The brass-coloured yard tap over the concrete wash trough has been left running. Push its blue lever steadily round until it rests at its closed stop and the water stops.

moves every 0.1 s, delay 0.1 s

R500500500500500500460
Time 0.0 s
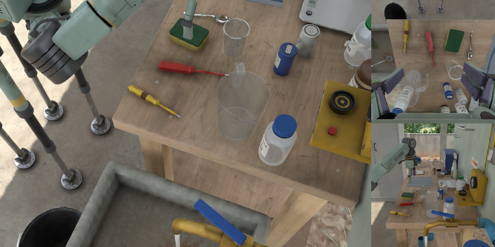C561 R502672412500600500534500594120e434654371

R499498494500502499460
R499496483499506497460
R498493470499511495460
R497490460499515493460
R496488454498518492460
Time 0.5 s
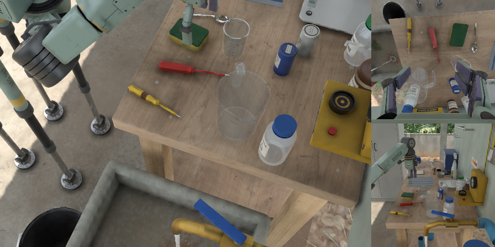C561 R502669402507600499546498589089e427654369

R496488452498519491460
R496489454497518492460e474498496
R496489453497517492460e477500496
R495488454497517492460e486508492
R495489453498518491460e487510491
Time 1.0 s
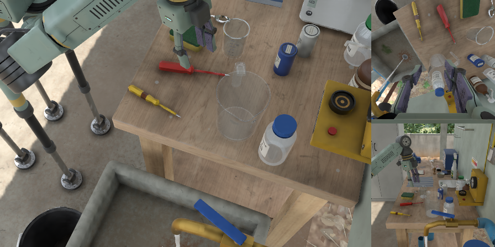C561 R500664380519598492569493572048e417654366

R495490452498519491460e489510492
R494490452498518492466e488507495
R494490453498518492500e491508495
R494490453497518492500e490505496
R493489452497518491500e493507495
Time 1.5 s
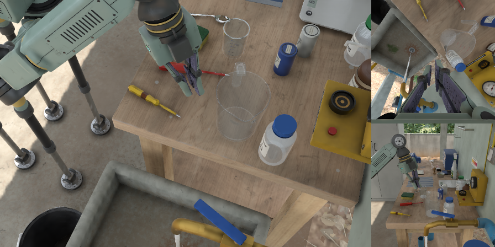C561 R498658353530593480588481544000e411660362

R493490453497518491500e493506496
R493491453498518491500
R493491453497518492500e495502499
R492490454497518492500e497502499
R492491454497518492500e498501499
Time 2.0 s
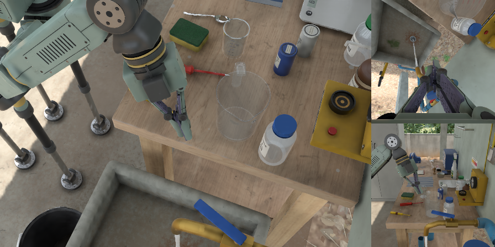C561 R495653330535588468594470518000e409661361

R492491455498518492500
R492492458498516492500
R493494465498513494500
R494495472498509496500
R496496481498505498500
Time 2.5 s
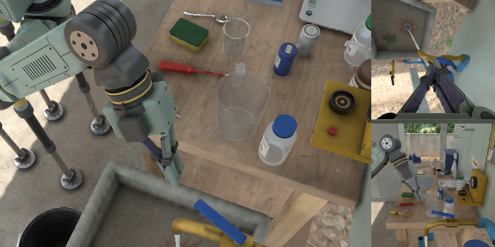C561 R491650309535583457591458493000e408661361

R498498489
R500499495
R500499498
hold
hold
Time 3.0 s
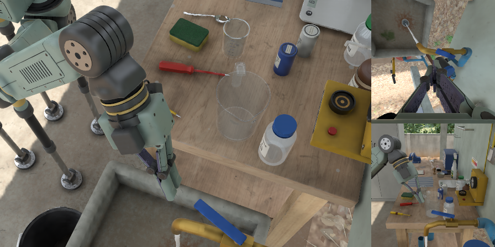C561 R490649305535582455590457491000e409660361

R501501499500501499500
R502508494502504497500
R504516488503508496500
R506523483505512494500
R508525482506514492500
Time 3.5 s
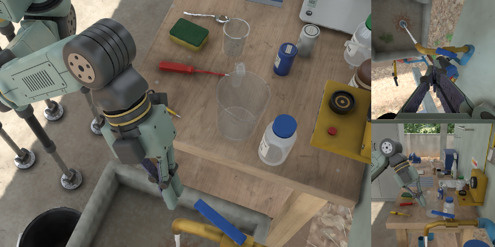C561 R491653302535582454587454483000e409662360

R509525483505513492500
R509523486504510494500
R510519492502506497500
R509514497
R509507503
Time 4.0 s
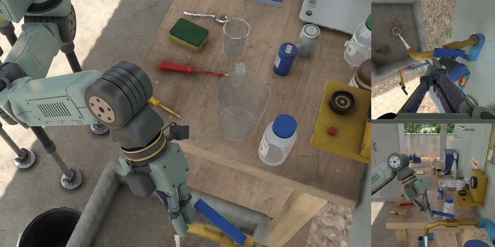C561 R497665295534582454578448465000e412669357

R508502508
R509500510
R510500511
R511500511
R511500510
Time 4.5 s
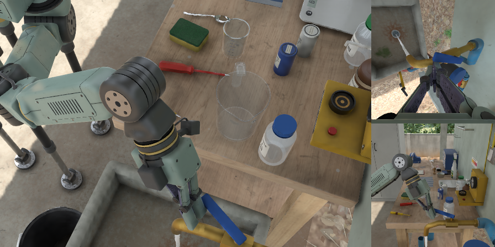C561 R501666299534582454578448465000e413669357

R512499509
R512499508
R513499507
R513499507
R514499506
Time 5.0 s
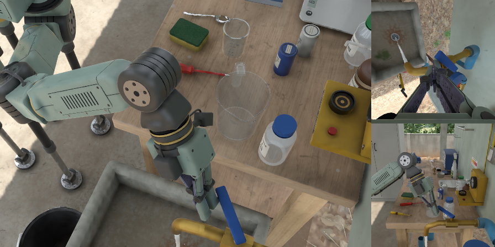C561 R506666303534582454578448465000e416668358

R514499505
R514499504
R514499503
R514499502
R514499502
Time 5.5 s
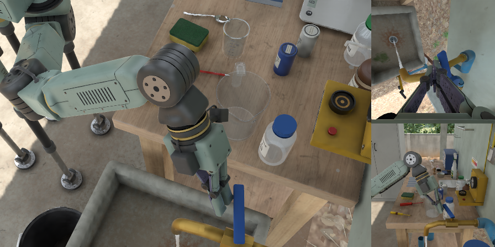C561 R512666304534582454578448465000e421667359

R513499501
R512499500
R510499499
R507499499
R504499500
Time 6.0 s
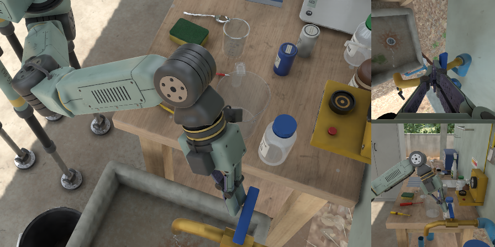C561 R517666304534582454578448465000e428666361

hold
hold
hold
R497497504
R489493509500500499540e487501496
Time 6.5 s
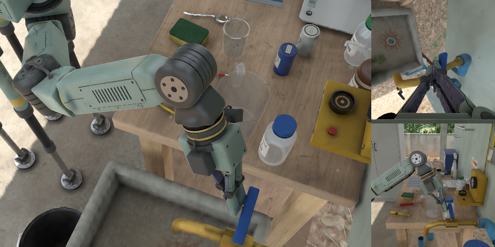C561 R517666305534582454578448465000e427666361

R477484515500500499540e479498496
R469478519500500500540
R467474522500500500540
R469473524500500500540
R472474521501500500540
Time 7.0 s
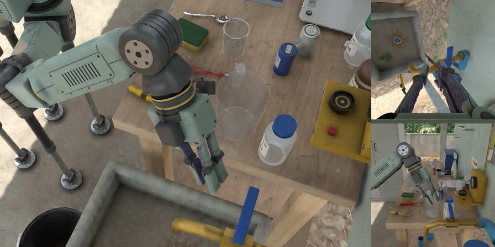C561 R504656313535581454577447465025e417664360

R475475520501500501540
R479477517501500501540e493492505
R484481515500500500540e496496503
R488487510500500500540e499499501
R492491506500500501540e501499501
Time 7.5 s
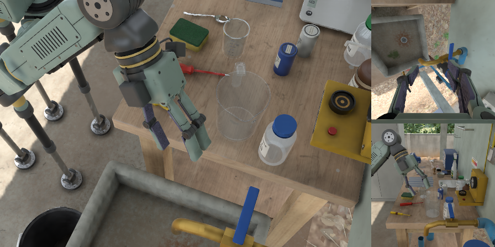C561 R493645322535582454577447465070e410660362

R496495503501500501540
R499499501501500500536
R500501500500500500500
hold
R500500500
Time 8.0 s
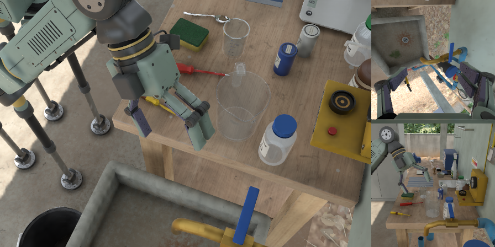C561 R492643323535582454578448465118e410659362

hold
hold
hold
hold
hold
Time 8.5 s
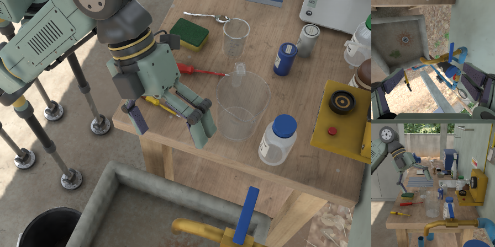C561 R492643323535582454578448465119e410659362

hold
hold
hold
hold
hold
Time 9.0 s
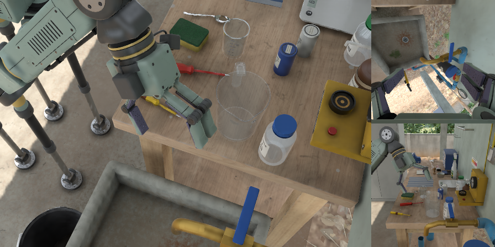C561 R492643323535582454578448465119e410659362

hold
hold
hold
hold
hold
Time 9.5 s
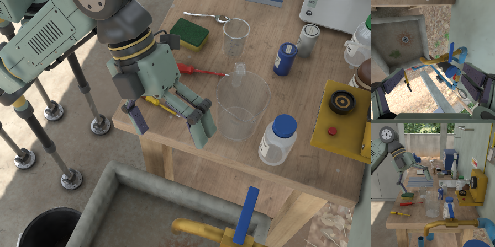C561 R492643323535582454578448465119e410659362

done
